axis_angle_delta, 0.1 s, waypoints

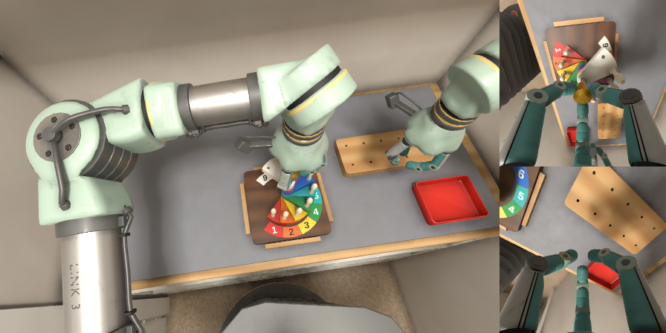R 512 -216 168, 0 0 -100, 26 -97 0, 18, tips 0 -17 147, 15 9 147, -15 8 146. L 456 30 212, 1 0 -100, 82 57 0, 22, tips 0 19 146, 17 -9 146, -17 -10 146. Base. Camera 241 81 683, 43 7 -90, 5 -100 -5

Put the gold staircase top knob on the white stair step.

right position: 0.0 0.1 0.0; rotation: 0.67 0.74 -0.07 0.9; gripper: 1.8; thumb: 0.0 0.0 -0.1; index: 0.0 0.0 0.0; middle: 0.0 0.0 0.0
left position: 0.0 0.1 0.0; rotation: -0.42 -0.14 -0.90 0.2; gripper: 0.8; thumb: 0.0 -1.3 -0.6; index: -1.4 1.0 -0.8; middle: 1.4 0.8 -0.7
base: 0.0 -0.1 0.0
